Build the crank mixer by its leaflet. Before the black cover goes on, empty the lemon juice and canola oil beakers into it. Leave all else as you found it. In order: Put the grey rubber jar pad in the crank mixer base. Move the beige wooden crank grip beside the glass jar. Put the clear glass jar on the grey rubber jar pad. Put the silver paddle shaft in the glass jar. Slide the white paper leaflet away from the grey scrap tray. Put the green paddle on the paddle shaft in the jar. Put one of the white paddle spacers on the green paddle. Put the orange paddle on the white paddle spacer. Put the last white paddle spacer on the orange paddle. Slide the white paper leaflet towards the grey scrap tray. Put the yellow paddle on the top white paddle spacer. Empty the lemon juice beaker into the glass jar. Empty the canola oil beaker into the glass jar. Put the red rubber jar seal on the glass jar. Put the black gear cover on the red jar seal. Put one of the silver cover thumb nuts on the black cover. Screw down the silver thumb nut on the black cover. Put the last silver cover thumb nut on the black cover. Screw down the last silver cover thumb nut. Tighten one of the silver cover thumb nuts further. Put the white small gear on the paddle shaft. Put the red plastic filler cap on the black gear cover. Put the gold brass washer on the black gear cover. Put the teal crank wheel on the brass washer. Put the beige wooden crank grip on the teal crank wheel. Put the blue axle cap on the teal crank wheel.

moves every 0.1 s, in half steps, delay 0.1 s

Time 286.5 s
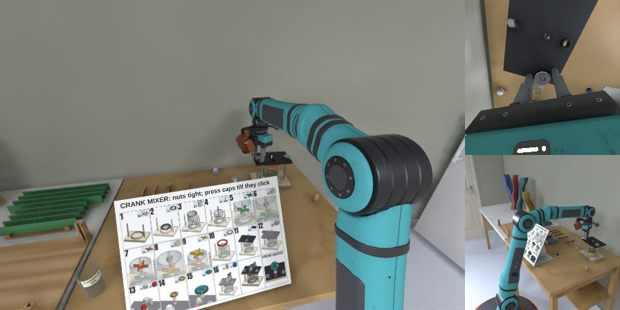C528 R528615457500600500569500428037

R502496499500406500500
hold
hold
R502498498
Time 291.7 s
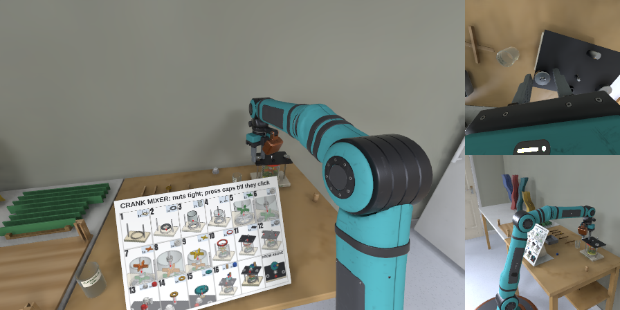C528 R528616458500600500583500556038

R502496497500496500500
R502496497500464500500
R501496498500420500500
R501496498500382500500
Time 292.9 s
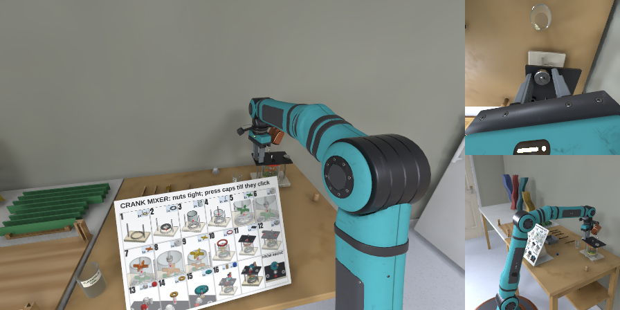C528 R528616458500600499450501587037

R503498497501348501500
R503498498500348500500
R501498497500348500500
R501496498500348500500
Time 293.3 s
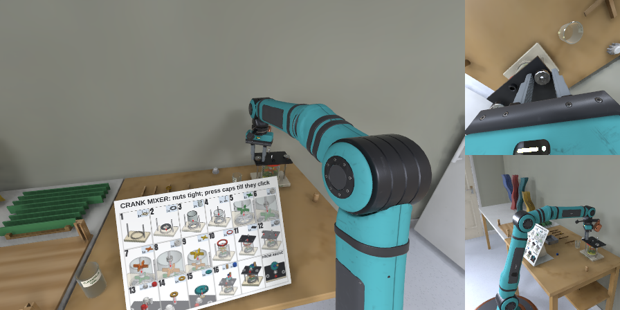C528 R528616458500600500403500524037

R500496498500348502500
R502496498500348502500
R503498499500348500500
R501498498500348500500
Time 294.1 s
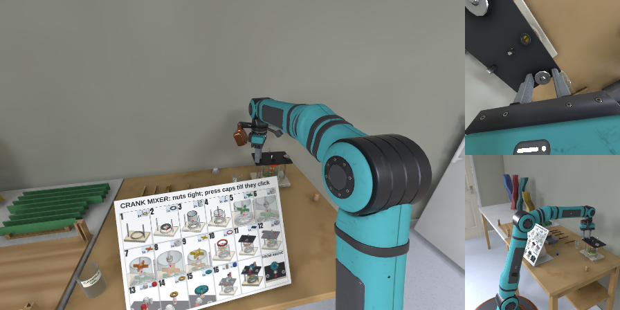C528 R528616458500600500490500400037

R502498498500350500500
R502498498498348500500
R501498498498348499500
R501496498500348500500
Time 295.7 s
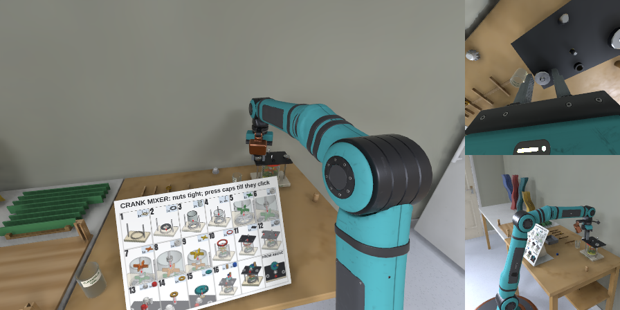C528 R528616458500600500598500482037

hold
R502498498500522500500
R502498498500564500500
R502498498500606500500
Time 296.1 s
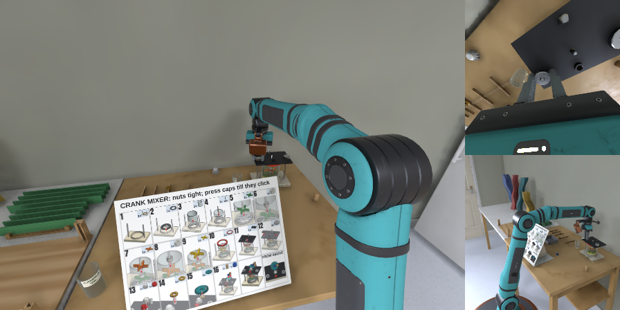C528 R528616458500600500598500480028

R501498498500632500500
R501498497500644500500
R502498499500648500500
R501498499500652500500
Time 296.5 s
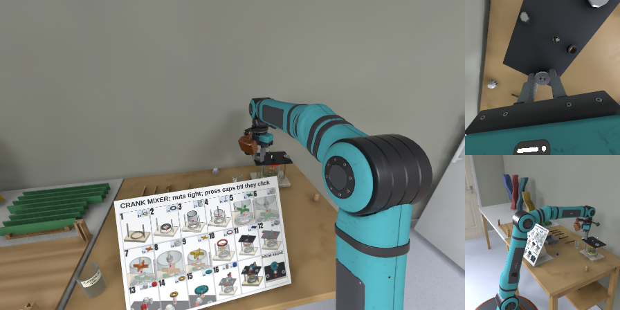C528 R528616457500600500569500428028

R501498498500652500500
R501498498500652500500
R500498498500652500500
R500498498500652500500
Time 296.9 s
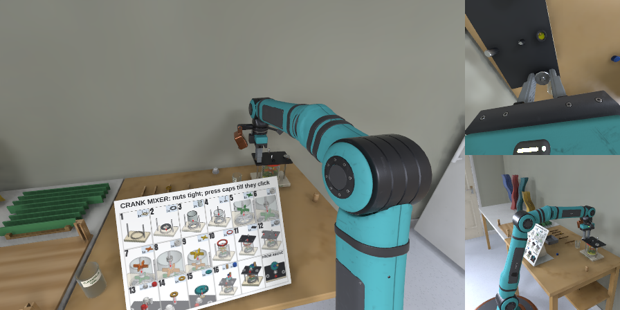C528 R528616457500600500486500401028

R502498500500652500500
R502498499503652501500
R502498499503652500500
R501498499503652500500
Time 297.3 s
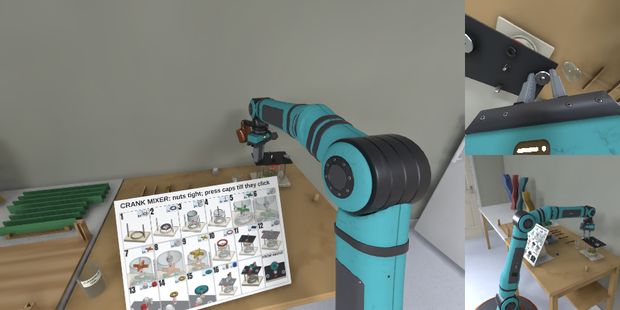C528 R528616457500600499426500433028

R501498498500652500500
R500498500500652500500
R502498500500652500500
R502498500500652500500
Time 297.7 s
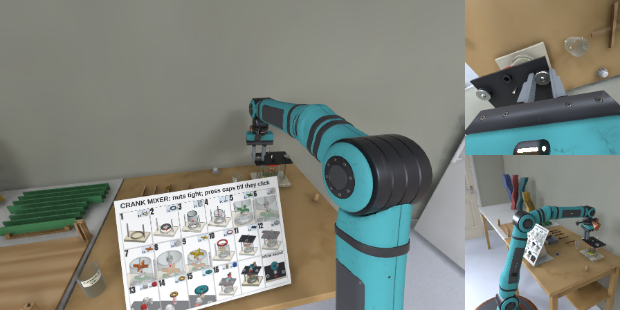C528 R528616457500600500400500508028

R502498499500652500500
R502498499500652500500
R502498499500652497500
R501498498500652497500
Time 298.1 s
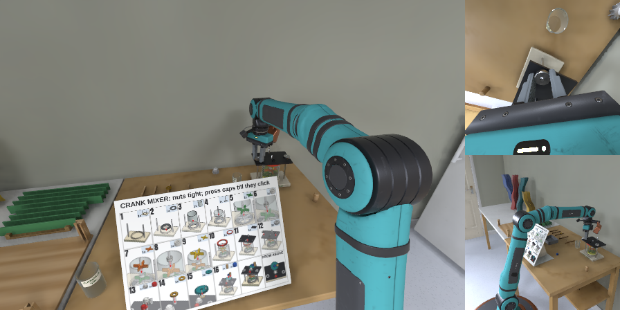C528 R528616457499600500436500577028

R503498499500652500500
R502498499500652500500
R502498498500652500500
R502498498500652500500
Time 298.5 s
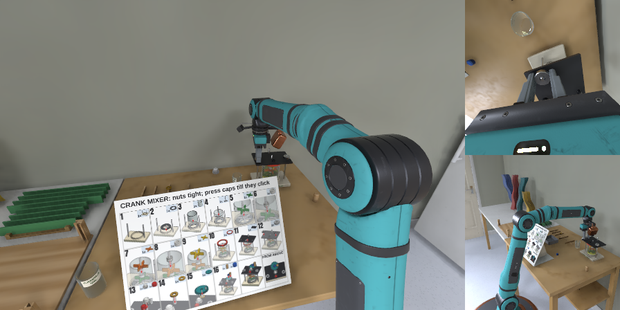C528 R528616457500600500512500599028

R502498499500642500500
R502498499500604500500
hold
hold
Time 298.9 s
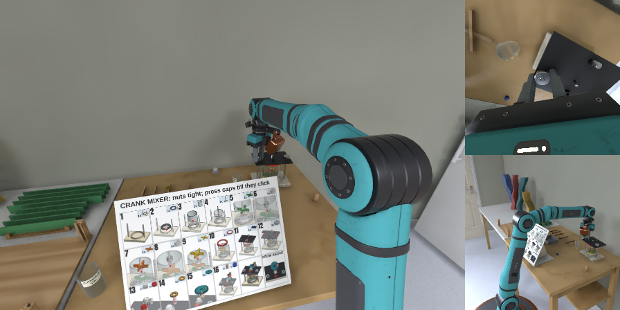C528 R528616458500600500576500565028

hold
hold
hold
hold
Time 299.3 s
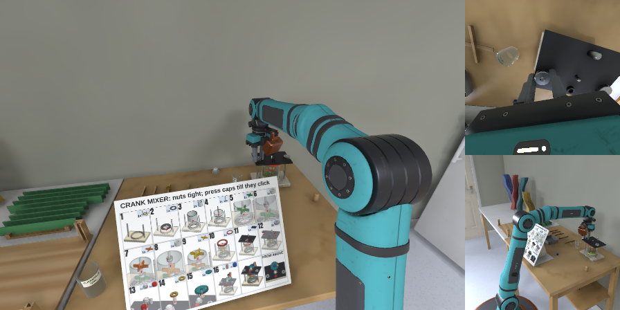C528 R528616458500600500583500556028

R501498498500500500514
R501498498500500500509
hold
hold
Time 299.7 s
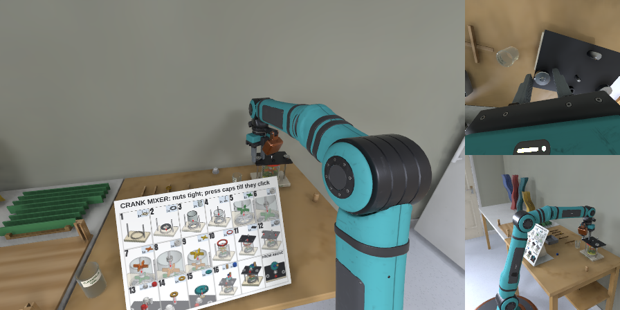C528 R528616458500600500583500556037

R502496497500498500500
R502496497500464500500
R501496498500420500500
R501496498500382500500
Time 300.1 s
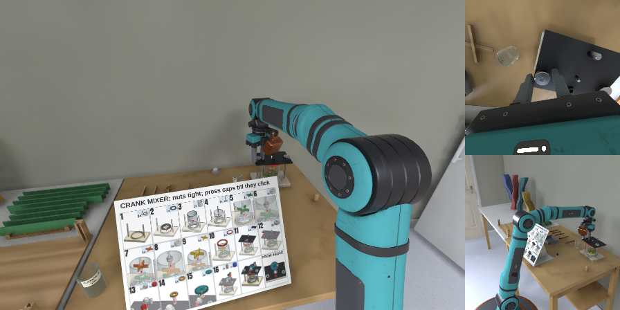C528 R528616457500600500581500559037

R501498499500360500500
R502498499500352500500
R501498497500348500500
R501498498500348500500
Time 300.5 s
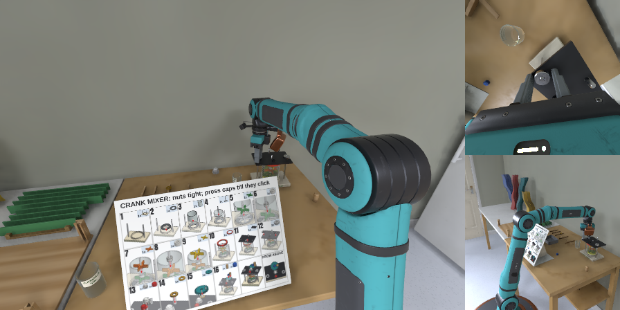C528 R528616458500600500518500598037

R502496498500348502500
R502496498500348502500
R503496499502348501500
R501498498502348501500
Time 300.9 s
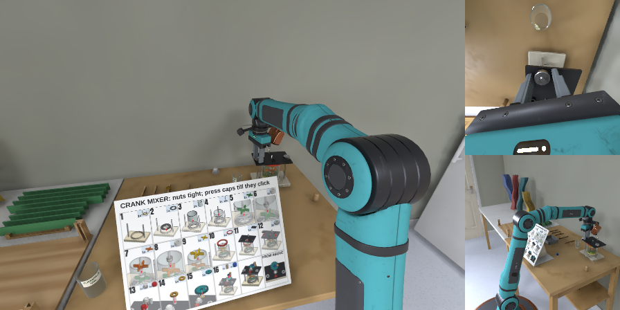C528 R528616458500600499450500586037

R501498499501348501500
R500498497500348500500
R501498497500348500500
R501496498500348500500
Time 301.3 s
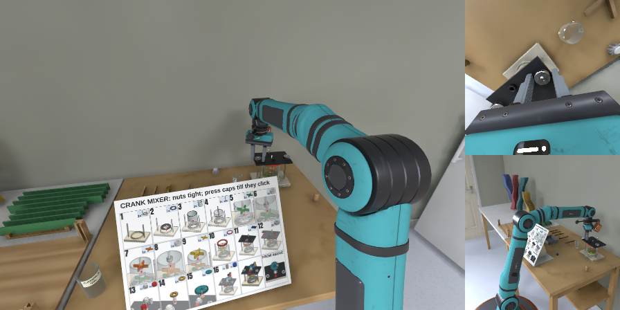C528 R528616458500600500403500523037

R502496498500348500500
R502496498500350502500
R503498499499350502500
R502498497499348502500
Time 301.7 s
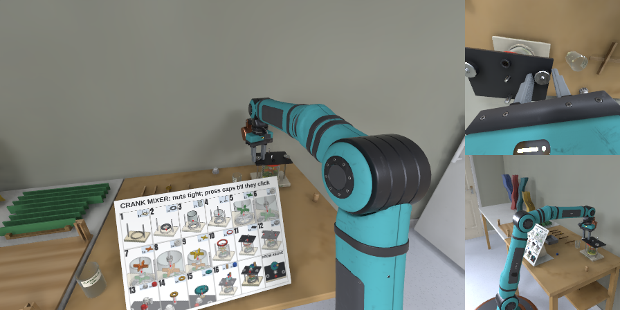C528 R528616458500600500416500446037

R501498499500348500500
R501496497500348500500
R501496497500348500500
R502496498500348500500
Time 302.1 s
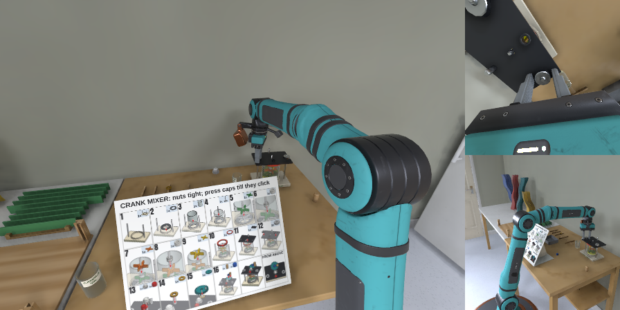C528 R528616458500600500480500402037

R502498498500348500500
R502498498500348500500
R501498498500348500500
R501496498500348500500
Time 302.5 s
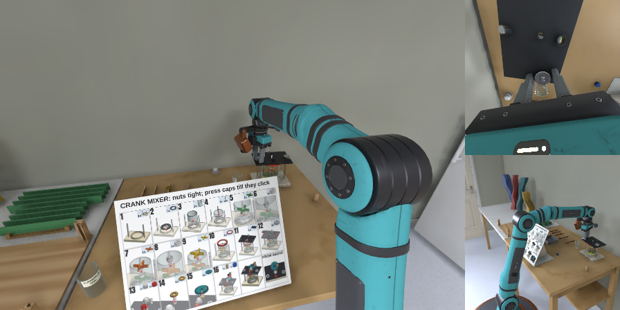C528 R528616458500600500557500418037

R501496499500372500500
R502496499500416500500
hold
R501498498
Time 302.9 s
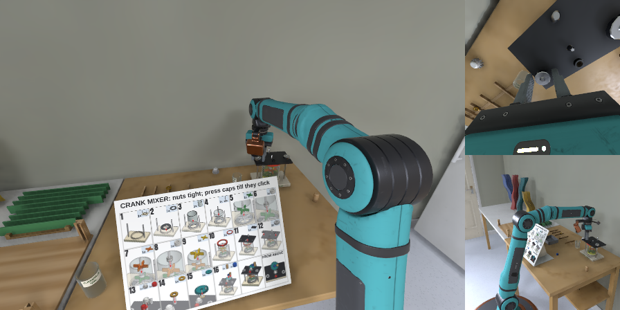C528 R528616458500600501597500474037

hold
hold
hold
hold
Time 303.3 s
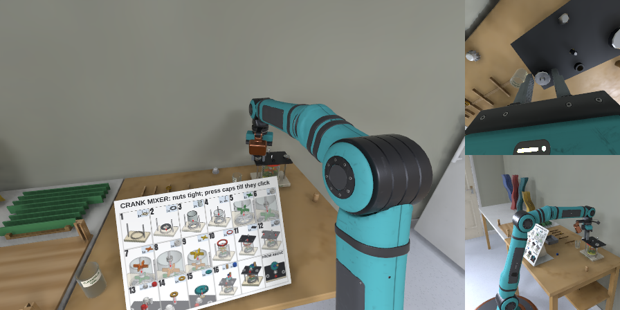C528 R528616458500600500598500481037

R502496498500500500463
hold
hold
hold
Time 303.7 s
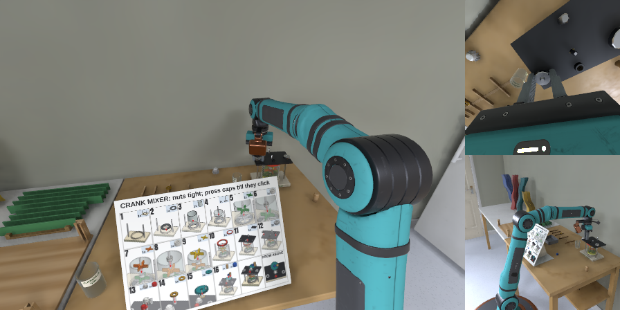C528 R528616458500600500598500481028

R502496498500516500500
R502498498500558500500
R502498498500602500500
R501498498500634500500
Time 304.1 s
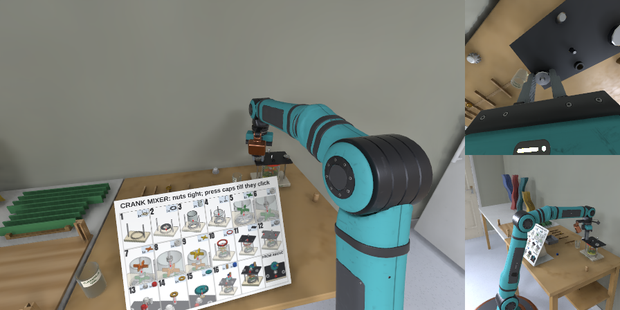C528 R528616458500600500596500473028

R501498497500650500500
R502498499500654500500
R501498499500656500500
R501498498500656500500
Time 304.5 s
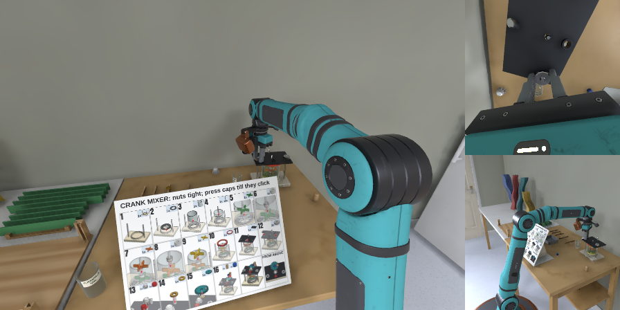C528 R528616457500600500553500415028

R501498498500656500500
R500498498500656500500
R500498498502656502500
R502498499502656501500
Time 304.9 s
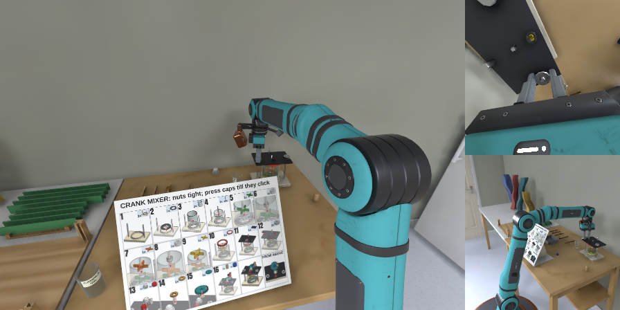C528 R528616457500600500464500407028

R502498499503656501500
R502498499500658500500
R501498498500658500500
R501498498500658500500
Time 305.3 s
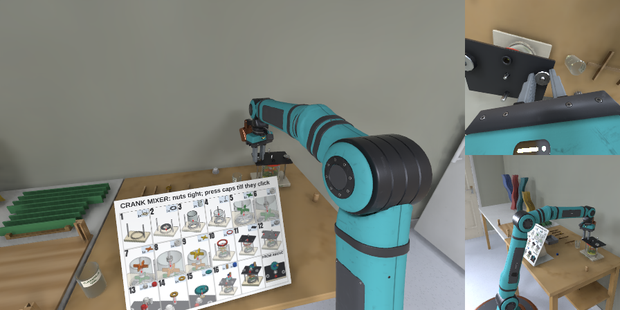C528 R528616457500600500407500463028

R500498500500656500500
R502498500500656500500
R502498500500656500500
R502498499501656497500
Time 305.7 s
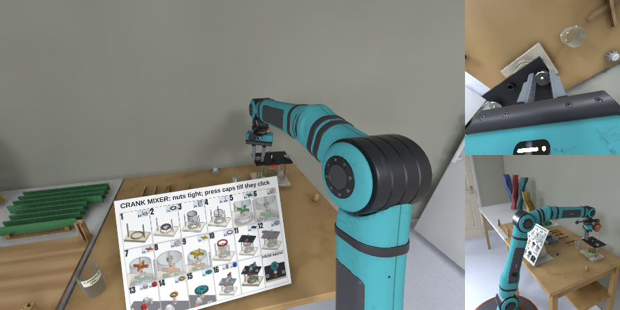C528 R528616457499600500410500544028

R502498499501656497500
R501498499500656497500
R503498499500656500500
R503498499500658500500
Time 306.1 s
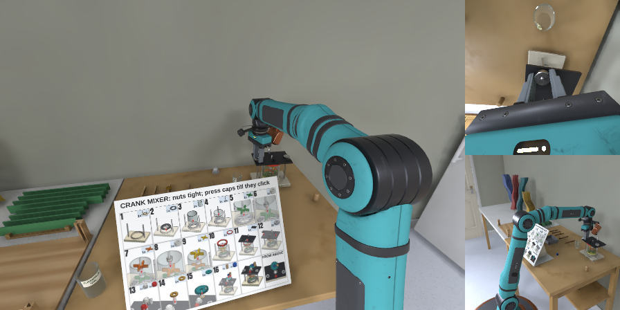C528 R528616457500600500462500592028

R502498498500642500500
R502498498500600500500
hold
hold
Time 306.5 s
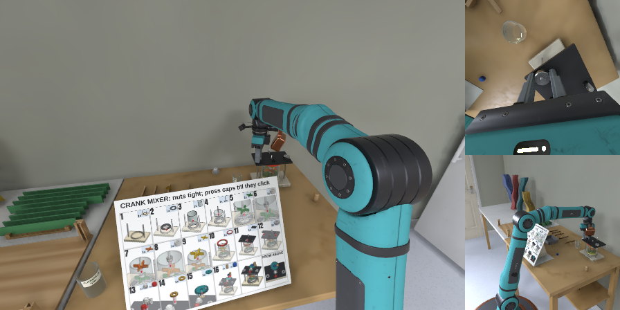C528 R528616457500600500538500593029

hold
hold
hold
hold
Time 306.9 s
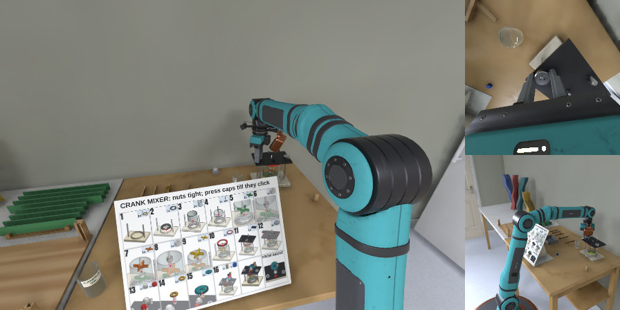C528 R528616457500600500543500590029

R502498499500530500500
R502498499500560500500
R502498499500584500500
R502498499500590500500
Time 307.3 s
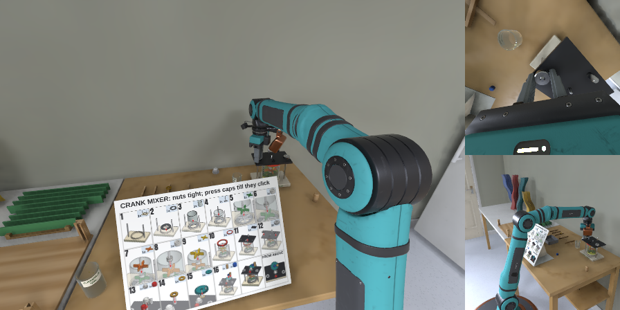C528 R528616457500600500552500585029

R502498499500570500500
hold
hold
hold
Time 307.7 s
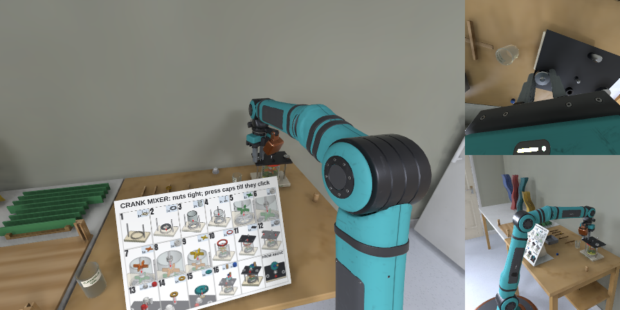C528 R528616457500600500581500558028

R501496498
hold
hold
R501496498500500500515
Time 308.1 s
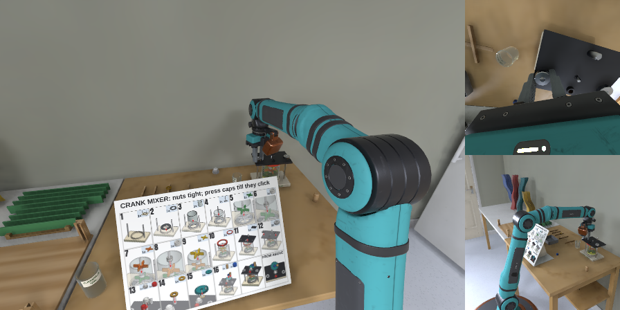C528 R528616457500600500583500556027

R501496498500500500513
hold
hold
hold
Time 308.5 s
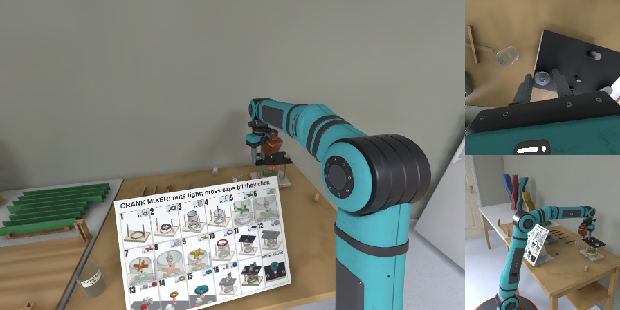C528 R528616457500600500583500556040

hold
hold
hold
R501474498
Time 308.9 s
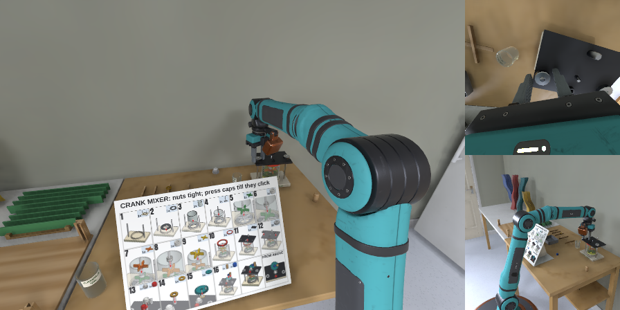C528 R528616457500600500583500556040

R503452499502496501500
R506440499502482501500
R511444498502464501500
R517454500500438500500
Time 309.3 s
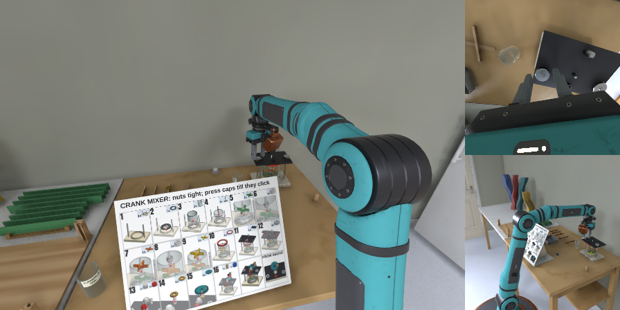C528 R528611458500600500582500558040

R523464500500418500500
R527472500500404500500
R530476501500398500500
R529480500500394500500
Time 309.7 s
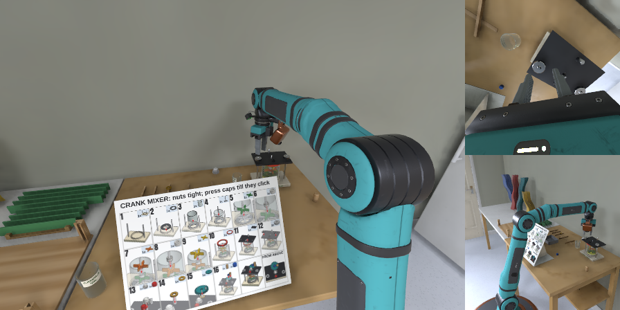C528 R531606458500600500555500584040

R527484501500394500500
R527488500500394500500
R529490501502394500500
R528490501502394500500
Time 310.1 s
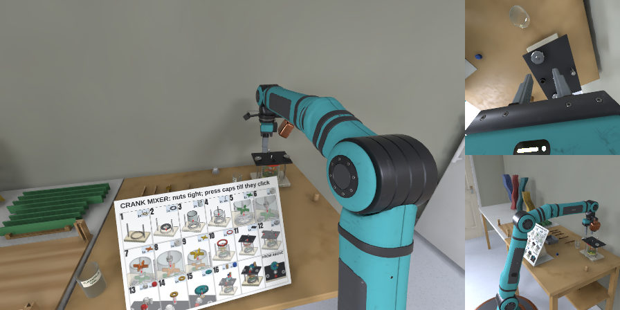C528 R535603458500600500502500600040

R528490501502394500500
R529492501500394500500
R528494501500394500500
R528494500500394500500
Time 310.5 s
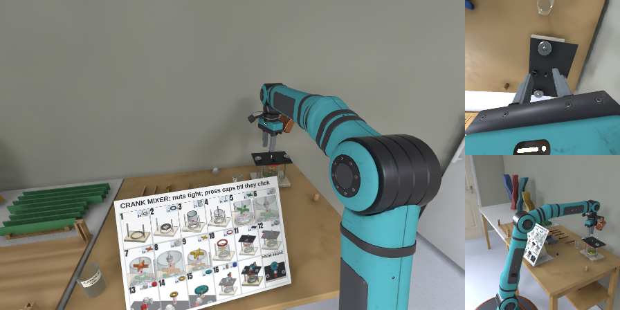C528 R539602459500600500448500586040

R528494500500394500500
R528494501500394500500
R528496502500394500500
R528498502500394500500
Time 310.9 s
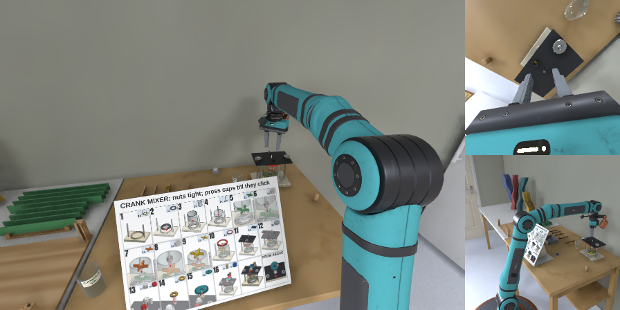C528 R544602459500600500411500545040

R528498501501394502500
R529498501500394502500
R528498501502394500500
R528500501502394500500
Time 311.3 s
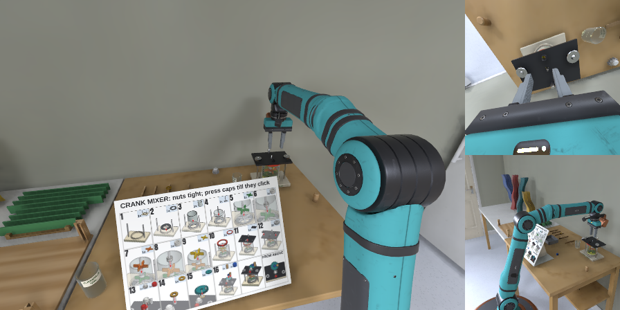C528 R548602460500600500401500490040

R527502500500394500500
R528502500500392500500
R527502502500392500500
R527504501500394500500
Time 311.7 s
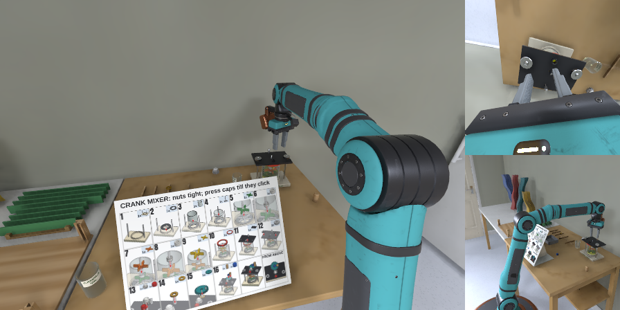C528 R552602460500600500421500438040

R528504501500394500500
R527506500500394500500
R528508501500394500500
R528512501500394500500
